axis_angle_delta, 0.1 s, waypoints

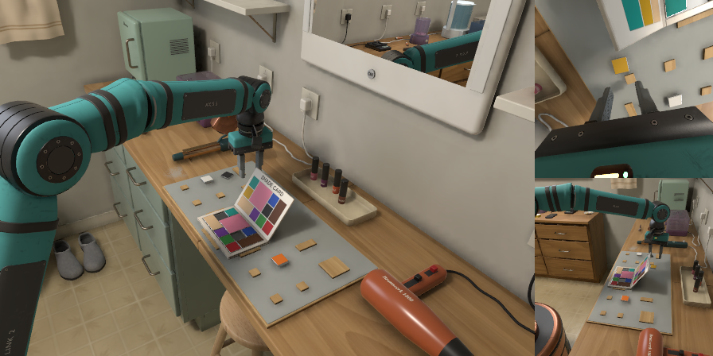R 727 470 64, 0 0 -100, -100 -7 0, 39. Base. Camera 393 -461 663, 32 78 -53, 93 -37 3

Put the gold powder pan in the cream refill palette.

position: 0.1 -0.4 -0.4; rotation: -0.03 0.34 0.94 0.6
base: 0.0 0.0 0.0
